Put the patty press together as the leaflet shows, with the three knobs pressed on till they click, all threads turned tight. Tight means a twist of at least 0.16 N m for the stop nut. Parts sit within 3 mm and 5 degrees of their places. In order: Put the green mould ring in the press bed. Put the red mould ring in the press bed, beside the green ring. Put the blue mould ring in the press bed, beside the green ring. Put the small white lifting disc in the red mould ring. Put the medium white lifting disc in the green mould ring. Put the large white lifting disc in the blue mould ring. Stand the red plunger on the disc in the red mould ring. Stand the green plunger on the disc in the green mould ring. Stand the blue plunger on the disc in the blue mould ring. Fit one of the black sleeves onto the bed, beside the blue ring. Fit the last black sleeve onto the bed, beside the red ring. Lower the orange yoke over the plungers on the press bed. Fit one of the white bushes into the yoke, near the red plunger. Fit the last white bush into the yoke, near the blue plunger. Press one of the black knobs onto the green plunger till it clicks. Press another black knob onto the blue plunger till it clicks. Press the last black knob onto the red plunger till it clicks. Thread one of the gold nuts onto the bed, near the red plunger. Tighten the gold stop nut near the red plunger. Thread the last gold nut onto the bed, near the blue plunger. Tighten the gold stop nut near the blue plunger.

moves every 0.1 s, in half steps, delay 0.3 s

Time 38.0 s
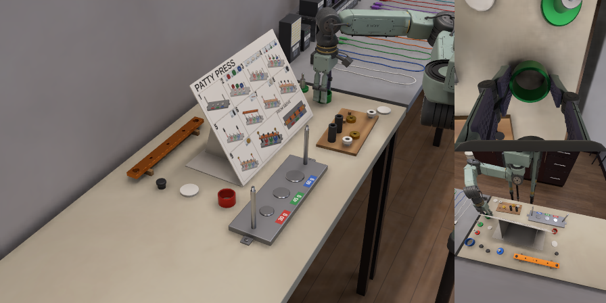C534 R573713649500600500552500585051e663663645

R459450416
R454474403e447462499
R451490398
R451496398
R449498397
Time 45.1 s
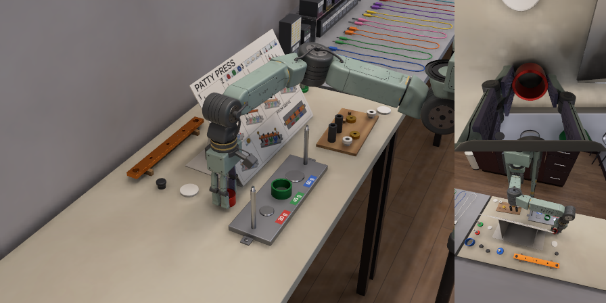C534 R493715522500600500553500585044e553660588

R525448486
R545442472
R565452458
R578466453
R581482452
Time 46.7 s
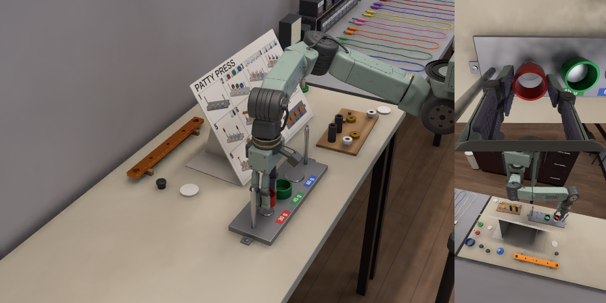C534 R517704507500600500552500585044e556651588

R500526500
R500514500
hold
hold
R500502500500500500510
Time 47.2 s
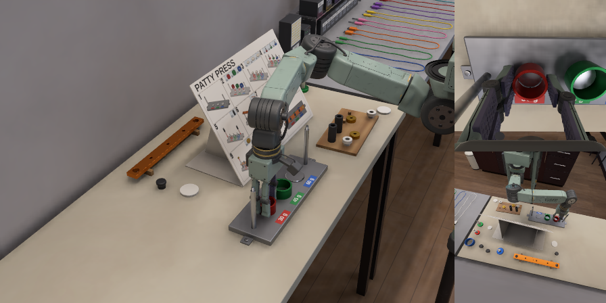C534 R517711507500600500552500585044e555654588

R500502500500500500508
hold
hold
R500488500
R500466500
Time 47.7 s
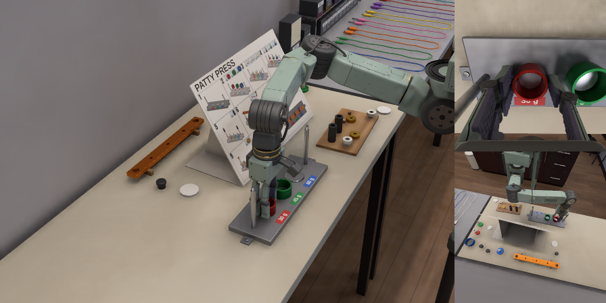C534 R517711507500600500552500585048e555655589

R500438500500502500523
R500412500
R501398503500504500500
R504392506500504500500
R510394523500504500500
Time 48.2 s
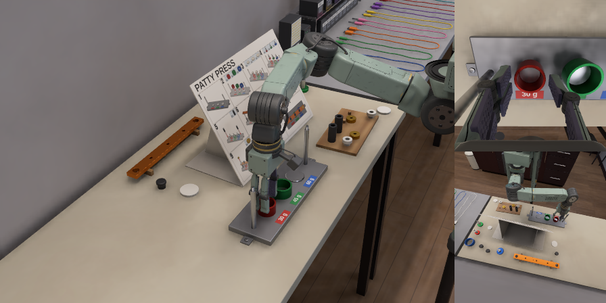C534 R517704507500600500553500585053e556651588

R520406548500504500500
R528434573500506500500
R536458591501506498500
R541482599501506498500e553490585
R542498604501506498500
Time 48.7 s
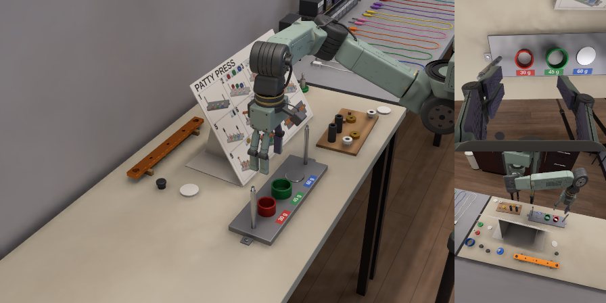C534 R518679510499600500555501584075e561640589

R542504604501506498500
R542506604501506498500
R542506608501506498500
R543506606501506498500
R544506604501506498500
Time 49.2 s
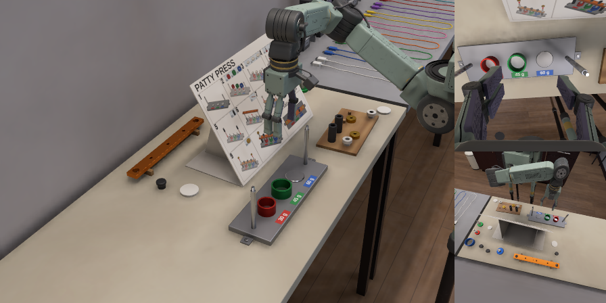C534 R529671538499600499560501580075e575638611

R543506606503508499500
R541506606503508499500e585518558
R541506606501506498500e601500549
R541506606501506498500e601504543
R539506605501506498500e599502531
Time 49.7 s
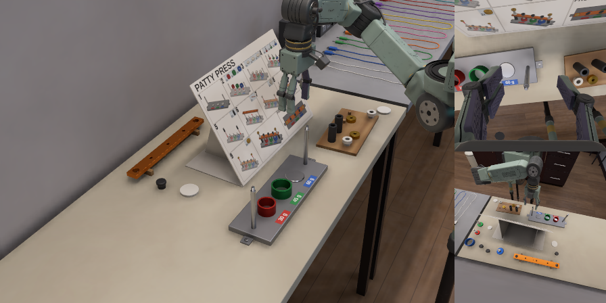C534 R540672563499600499564501577075e595644631

R536506608501508498500e598498523
R532504606500508500500e587506518
R530506606502508501500e586498509
R525508608503506499500e575500505
R521506609501506498500e558508505
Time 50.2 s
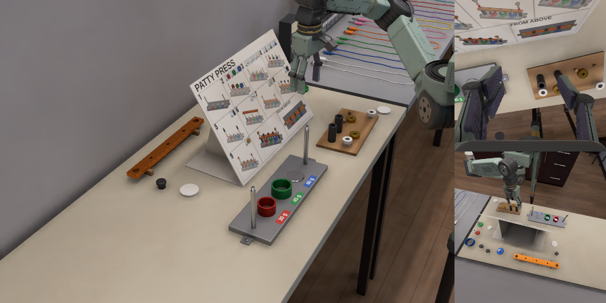C534 R551674594500600499569500572075e622645642

R517508612500508500500e555496497
R511510611502508501500e543494495
R504508613502506501500e522504500
R493510609502506501500
R482512609503506499500
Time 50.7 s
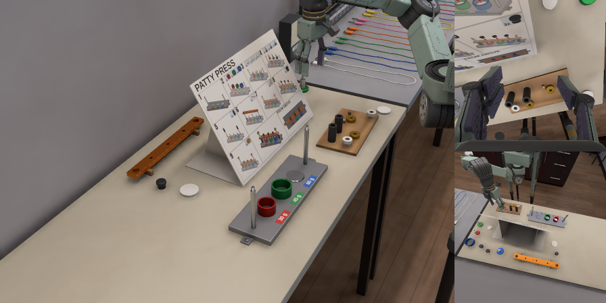C534 R558676623500600499574501567075e640646644

R468514606503506499500
R453514600502506501500
R439516592502506501500
R427516584502506501500
R419518578504506501500
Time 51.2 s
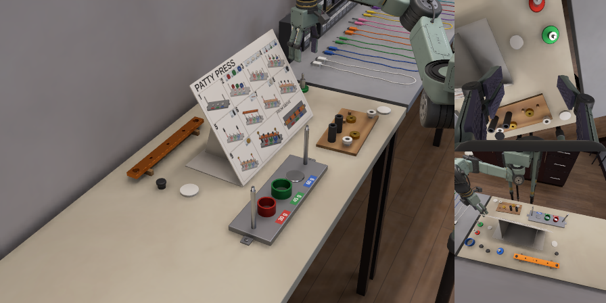C534 R556678650500600499577500564075e639649645

R415522577504506501500
R416534573
R424552565502504501500
R438570551504504501500
R454584536504504501500
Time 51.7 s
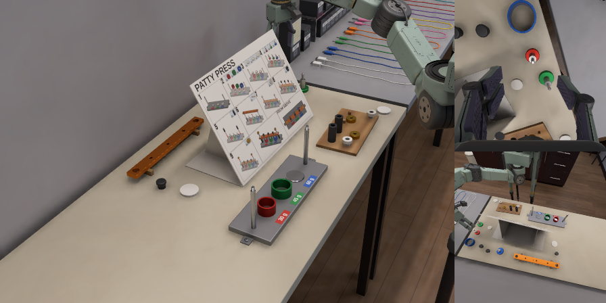C534 R540683674500600499581501559075e616651643

R471584521
R484566509502502501500
R491540501
R496516499
hold
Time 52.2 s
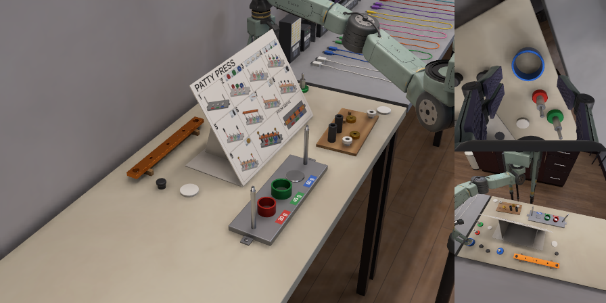C534 R525699688500600499583500556075e596660638

hold
hold
hold
R499512497
R500524496
R501532498
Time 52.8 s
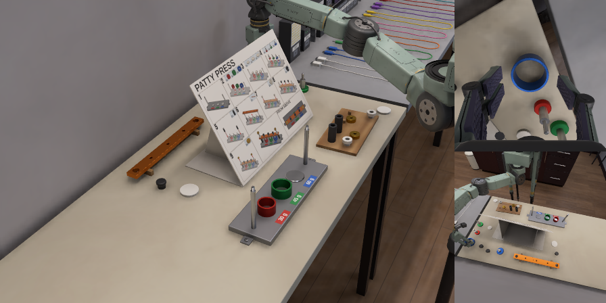C534 R523707689500600500583500555075e596663639

R500532500500500500491
R500526500
R500520500
hold
hold
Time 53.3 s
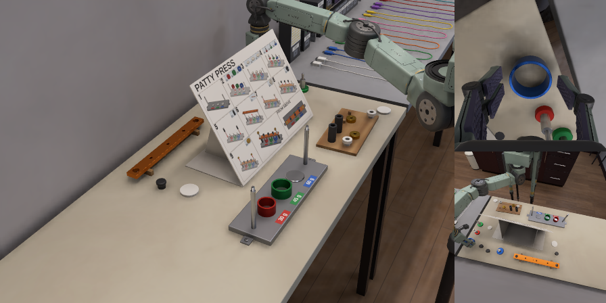C534 R523713689500600500583500555075e598666641

R501500498500500500488
hold
R500500500
hold
hold
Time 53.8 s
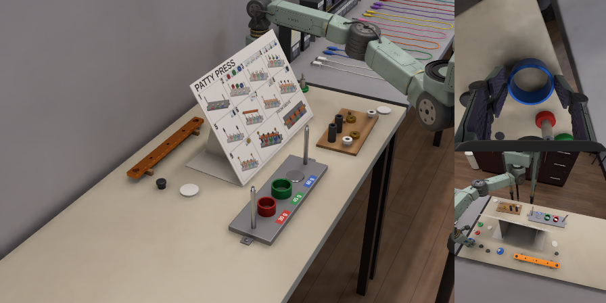C534 R523715688500600500583500555063e599667641

hold
R500480500
R503456499500498500500
R510428491502494501500
R519412484502490501500
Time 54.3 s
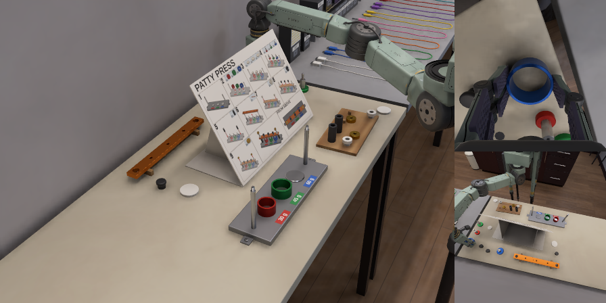C534 R523715688500600500583500555058e599667641

R532406472500488500500
R544412459498486499500
R554422448498486499500
R561434442498484499500
R565440437498484499500
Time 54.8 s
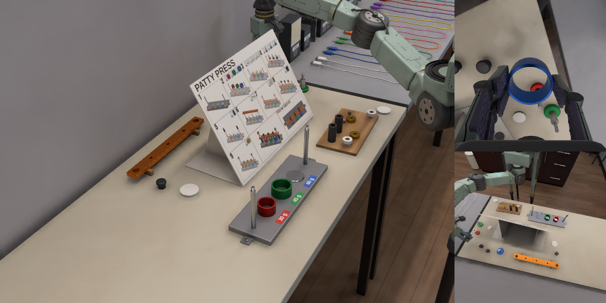C534 R528695684500600501579500562058e603658641

R564444433498482499500
R558450421496482499500
R548456413497482497500
R536462407499482497500
R525466400498480499500
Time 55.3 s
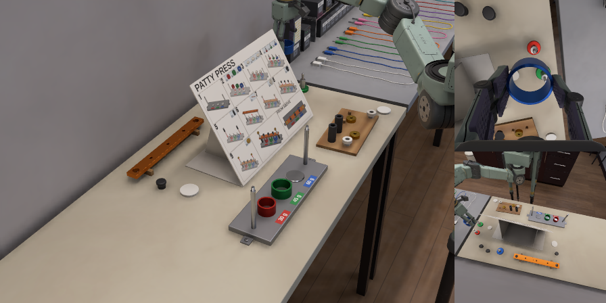C534 R543679669499600501570500572058e624649644

R516472397498478499500
R511478393498478499500
R502482394498480499500
R496484392496480499500
R493486390498478499500
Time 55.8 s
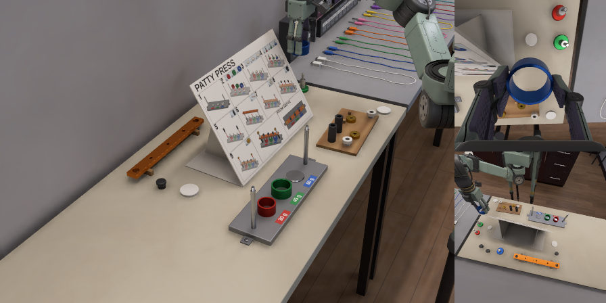C534 R552668641500600501554499584058e635644643

R488488391498478499500e468480488
R485490389498478499500e461478485
R483492388498478499500e453478484
R481494392497478501500e449480483
R479494391497478501500e444480479
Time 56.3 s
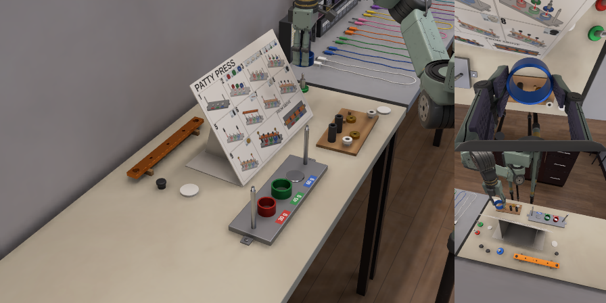C534 R551665613500600501537499593058e630640640

R479496393498480499500e440480473
R477496393498480499500e437478468
R478494395497480501500e424494469
R481494394497480501500e413506469
R481498394500480500500
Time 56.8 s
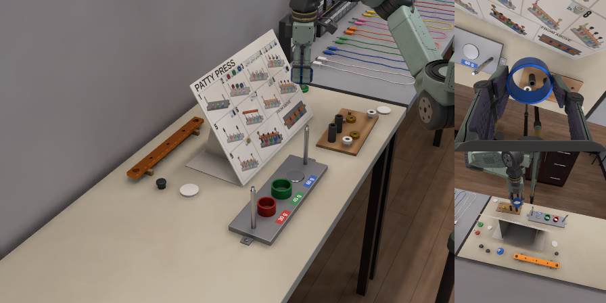C534 R546663584500600501518499598058e616634634

R479504393500480500500e415504453
R479518398499482502500e414520456
R480538407497482501500
R487564429498484499500
R491586450500484500500
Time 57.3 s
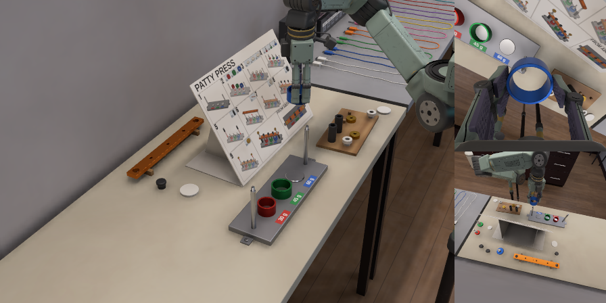C534 R540663555500600501499499600058e594632624

R495600473499484502500
R497608490497486501500
R498604499497488501500
R499598502500488500500
R501576503500492500500e496530511
